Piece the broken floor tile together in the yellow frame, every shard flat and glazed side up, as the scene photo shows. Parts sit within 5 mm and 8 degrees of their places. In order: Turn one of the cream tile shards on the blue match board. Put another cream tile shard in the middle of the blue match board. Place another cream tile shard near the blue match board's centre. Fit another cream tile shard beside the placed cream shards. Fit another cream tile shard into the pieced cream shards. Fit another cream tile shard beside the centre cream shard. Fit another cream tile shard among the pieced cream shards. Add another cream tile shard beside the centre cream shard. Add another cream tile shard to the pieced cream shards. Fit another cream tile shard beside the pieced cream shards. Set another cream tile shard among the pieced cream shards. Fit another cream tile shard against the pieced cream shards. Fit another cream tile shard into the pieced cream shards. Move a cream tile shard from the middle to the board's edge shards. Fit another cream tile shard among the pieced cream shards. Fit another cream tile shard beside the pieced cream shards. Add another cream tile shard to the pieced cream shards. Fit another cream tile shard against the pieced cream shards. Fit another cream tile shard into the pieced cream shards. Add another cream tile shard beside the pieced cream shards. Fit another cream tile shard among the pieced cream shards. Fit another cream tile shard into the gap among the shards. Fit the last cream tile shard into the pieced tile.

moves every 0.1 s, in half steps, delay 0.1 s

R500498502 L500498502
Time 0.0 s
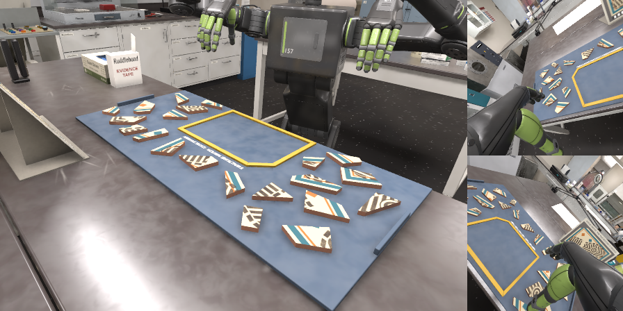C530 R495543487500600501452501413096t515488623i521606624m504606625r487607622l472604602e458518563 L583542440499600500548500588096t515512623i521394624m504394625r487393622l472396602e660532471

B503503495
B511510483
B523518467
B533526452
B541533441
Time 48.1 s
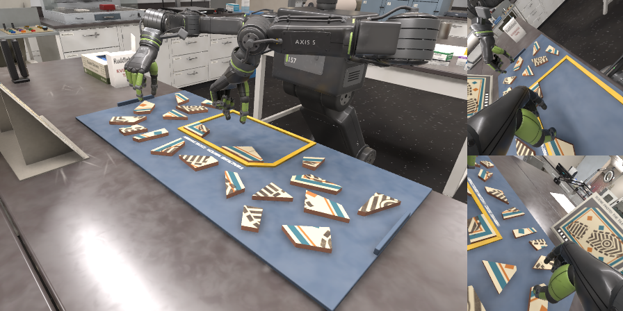C530 R438580482501600500462500407031t515515625i514579625m506544574r490540566l479538559e461540578 L504580442510599489570485431026t515482624i515425625m506456574r490460566l479461560e585523404

L479498584512432502500e472444528
L481498578510436504500
L481498574508438504500
L481498574508438506500
L484500572508440508500e448472542
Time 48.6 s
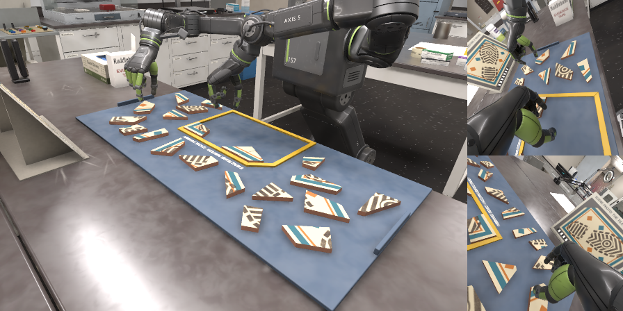C530 R438580482501600500462500407031t515515625i514579625m506544574r490540566l479538559e461540578 L498579465510599505598491482026t515482624i515425625m506456574r490460566l479461560e577508413

L485500574508440508500e438506534
L481500582510432510500e418528543
L477498594510424512500e401518573
L477502600506422514500
L481508594504428514500e401524611
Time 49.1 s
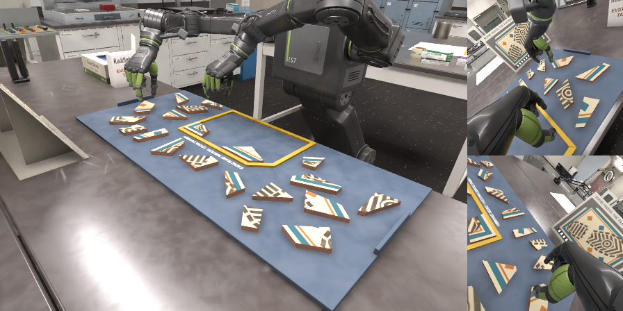C530 R438580482501600500462500407031t515515625i514579625m506544574r490540566l479538559e461540578 L492580486498599515593496537026t515482624i515425625m506456574r490460566l479461560e557508427

L485514582504438512500e415556593
L490520562502450510500e431572576
L494526540500468508500e454570552
L498534524502480504500e470564536
L500524512502490502500e484542520
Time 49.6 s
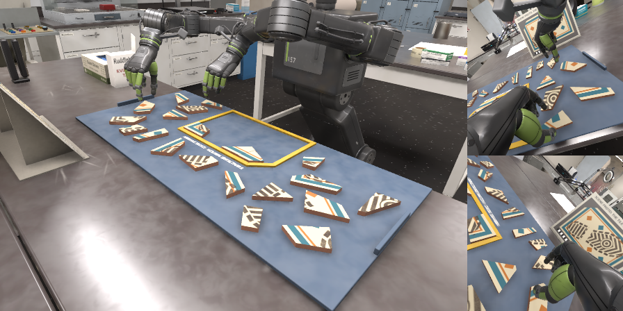C530 R438580482501600500462500407031t515515625i514579625m506544574r490540566l479538559e461540578 L487586506481598512560502580026t515482624i515425625m506456574r490460566l479461560e536521450

Le494516508
hold
L504498498
L504500498
L502506498
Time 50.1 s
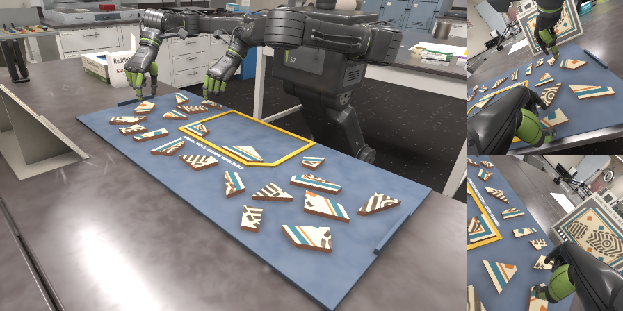C530 R438580482501600500462500407031t515515625i514579625m506544574r490540566l479538559e461540578 L487588507481597512558502581026t515482624i515425625m506456574r490460566l479461560e535526452

L502516496e498522496
L502520496502500500500e498534492
L502520496e498536494
L504516498e498530498
L504512500e498526500
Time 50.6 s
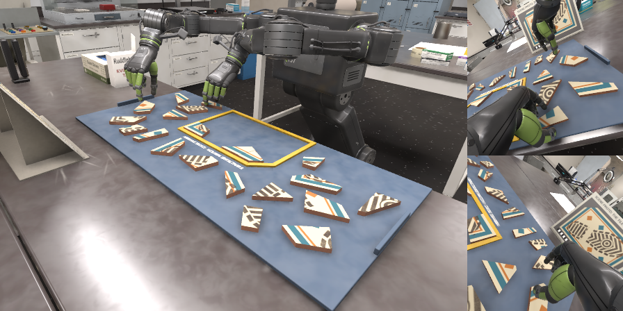C530 R438580482501600500462500407031t515515625i514579625m506544574r490540566l479538559e461540578 L487593506481597512558501582026t515482624i515425625m506456574r490460566l479461560e534532451

hold
hold
hold
hold
Lt500490500i500508500
Lt500487500i500511500
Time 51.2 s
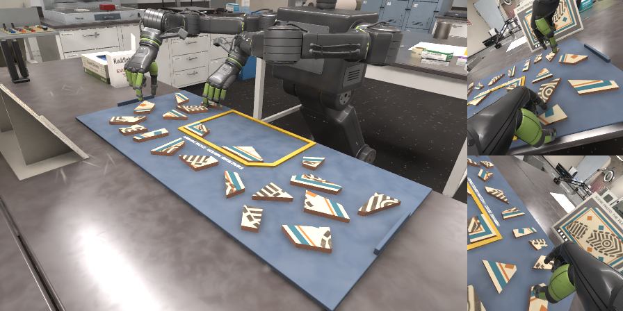C530 R438580482501600500462500407031t515515625i514579625m506544574r490540566l479538559e461540578 L487594507481597513558501582026t515481624i515426625m506456574r490460566l479461560e534536450

Lt500487500i500511500
Li501508500
Lt500497499i500503499m500500499r500500499
Lt500493497i501507497m500500497r500500497l500500498
L502500500t501490496i502510496
Lm500500497r500500497l501500497
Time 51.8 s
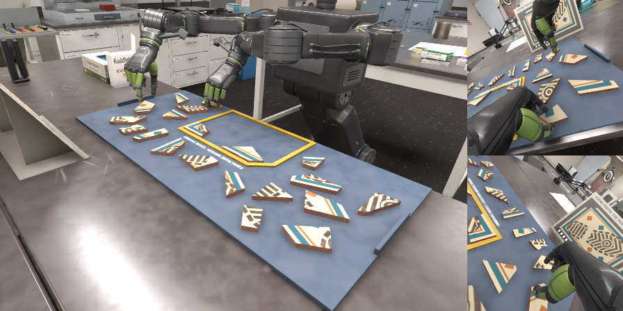C530 R438580482501600500462500407031t515515625i514579625m506544574r490540566l479538559e461540578 L487594506481597512558501582012t515472625i515434625m506456573r490460565l479461559e534536450

Lt501488497i501510498m500500497r500500497
Lt501490498i500509498m500500497r500500497l501499498
L504492500t501494499i500505499m500500497r500500497l500500498
L504478500t500496499i500505499m500500497l500500498e500508500
L504466496500502500500t500495499m500500497r500499498l500499498
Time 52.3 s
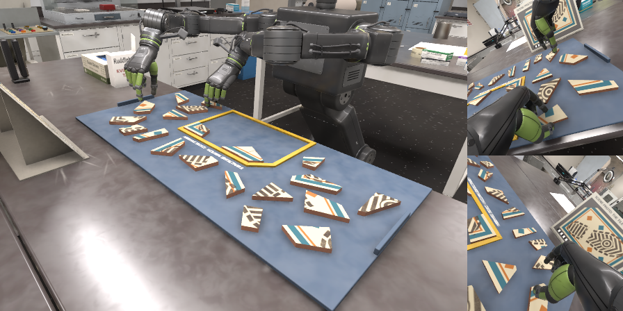C530 R438580482501600500462500407031t515515625i514579625m506544574r490540566l479538559e461540578 L487594507481597513558501581012t515472624i515434625m507456568r490460560l479460555e534535450

L504464490500508500500m500500499
L506468480502518500500r499498500
L512474466502530498500
L514478448502544496500
L516482432504560494500
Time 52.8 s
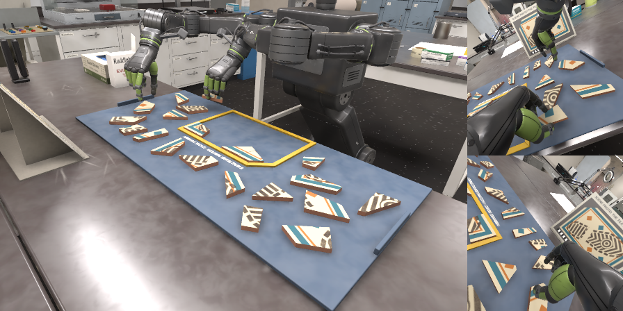C530 R438580482501600500462500407031t515515625i514579625m506544574r490540566l479538559e461540578 L488586502483597516569500573012t515472624i515434625m507456566r490458559l479459553e538533441

L519488420504572492500m500500501l500500501
L523494418504576490500t500494499i501506499
L523498418504576490500t500492498i501507498m500500499r500500499l500500499
L519498422502574492500t501491498i502509498m500499498r500500498
L516496428502572494500t501490498i501510498m500499498r500499498l500499498
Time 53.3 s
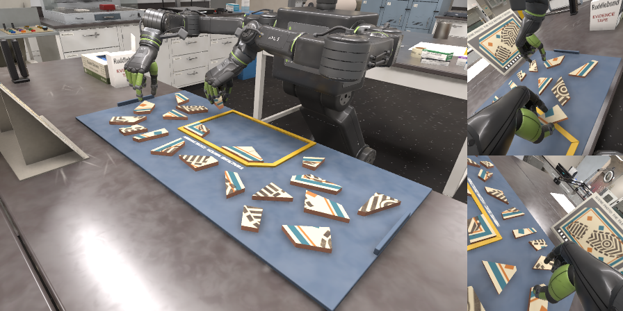C530 R438580482500600500462500407031t515515625i514579625m506544574r490540566l479538559e461540578 L493584484501597523597494523012t515472624i515434625m507456567r490458559l478459554e563535413

L516496430500570494500t501489497i501511497m500499498r500499498
L518498428500568494500
L520498428500570494500i502511497m500500499l501500499e512516492
L523496426498576494500m500500499e494510502
Re500502500 L523496418496582494500e480506510
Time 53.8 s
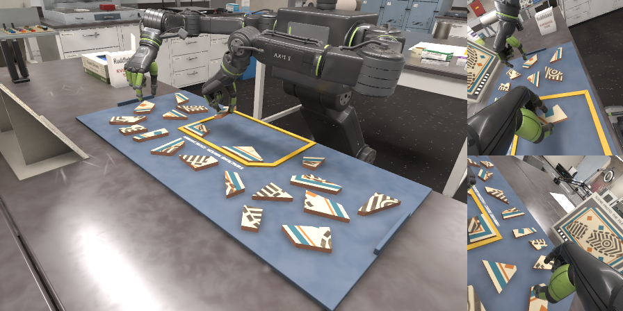C530 R438580482501600500462500407031t515515625i514579625m506544574r490540566l479538559e461540578 L498584461521597515587488453012t515472624i515434625m507455563r490457557l478458551e575540406

L523500420496582494500
L523504424494578496500
L520510436494566496500
L518512446494554498500
L514518462496540498500
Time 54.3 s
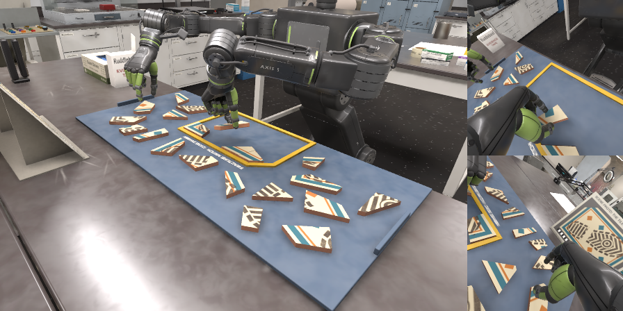C530 R438580482501600500462500407031t515515625i514579625m506544574r490540566l479538559e461540578 L504585439528596493535483408012t515472624i515434625m507455563r490457556l478458551e569541410

L510522478496524498500t501492498i501508498r500499499
L506518490496512500500t501495499i500505499m500500501
L504506496498504500500i500504499m500501502r500501501l500501501
Lt501495499m500501503r500501502l500501502
Li501505499r500501503
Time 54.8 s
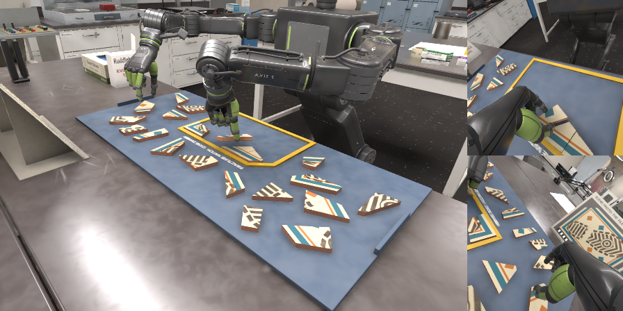C530 R438580482501600500462500407031t515515625i514579625m506544574r490540566l479538559e461540578 L506590432526595485515481403013t515472624i515434625m507455564r490457556l478459551e567543411

L502498502l501500502
L500502502
L500506500502500498500
L500510500
L502510500
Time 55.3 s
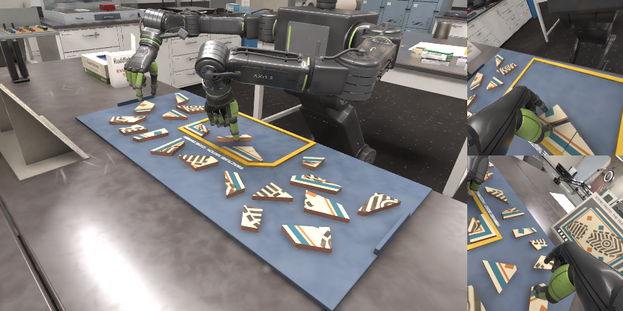C530 R438580482501600500462500407031t515515625i514579625m506544574r490540566l479538559e461540578 L505591432527595485515481403012t515472624i515433625m507456566r490458559l479459554e566543412

L502510500
L502508500
L502504498500502500500
L502500496
hold
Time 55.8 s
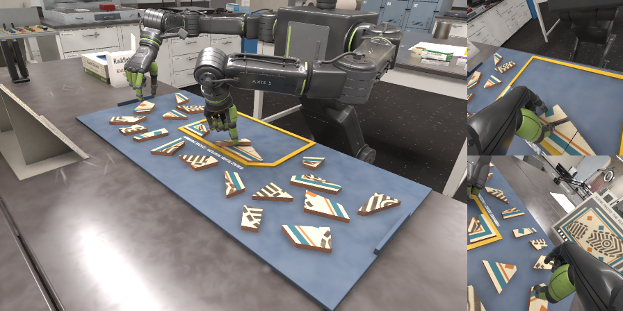C530 R438580482501600500462500407031t515515625i514579625m506544574r490540566l479538559e461540578 L505594432527595485514481403012t515472624i515433625m507456566r490458559l479459554e565545412

hold
Lt500496499m500500501
Lt500498500i500502500
Lt500501500i500499500m500500499
Lt500503500i500497500m500500499
Lt500504500i500496500
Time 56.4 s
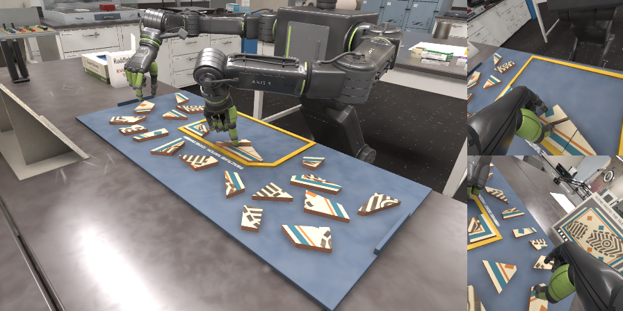C530 R438580482501600500462500407031t515515625i514579625m506544574r490540566l479538559e461540578 L505594432527595485514481403014t515473624i515432626m507456566r490458559l479459554e565545412

Li500497500m500500502r500500501l500500501
Lt500502500m500500504r500500502
Lm500500506r500500503l500500503
Lt500501500m499500506l500500502
Lr500500502
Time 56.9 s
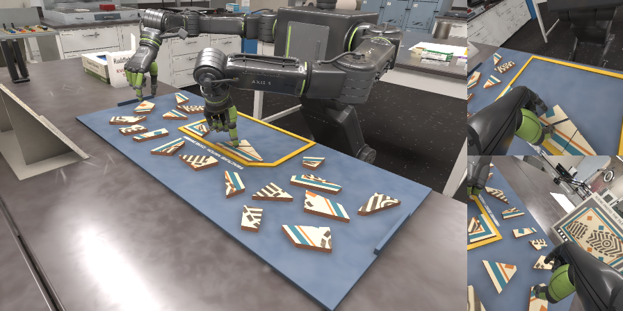C530 R438580482501600500462500407031t515515625i514579625m506544574r490540566l479538559e461540578 L505594432527595485514481403019t515476624i515429626m507456571r490458562l478459556e565545412

Lr500500502l500500502
L504498496m500500501
L506498490e498496500
L506498490m500500501r500501501l500501501e498496500
Le498496500
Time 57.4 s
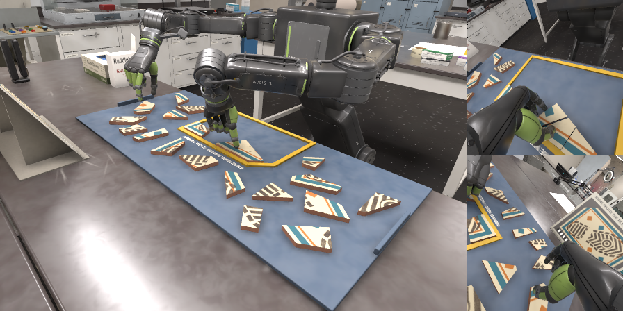C530 R438580482501600500462500407031t515515625i514579625m506544574r490540566l479538559e461540578 L505593431527595485513481403020t515477624i515428626m506457574r490458564l478459558e565545412

L504500498r500501501
Lr500501501l501501501
L502490502
L502482504
L502472504
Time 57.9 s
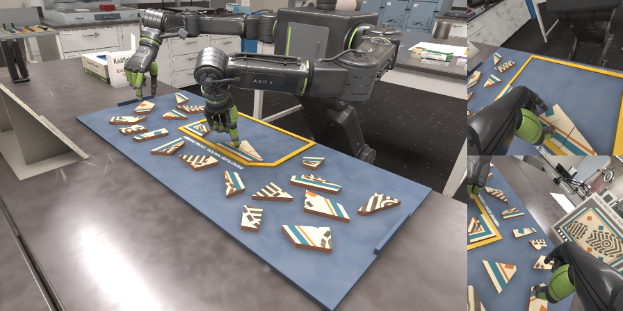C530 R438580482500600500462500407031t515515625i514579625m506544574r490540566l479538559e461541578 L505593430527595485514481403020t515477624i515428626m506457574r490460566l479461560e566544412

L504468502
L504476500
L502488500
L502496500
hold
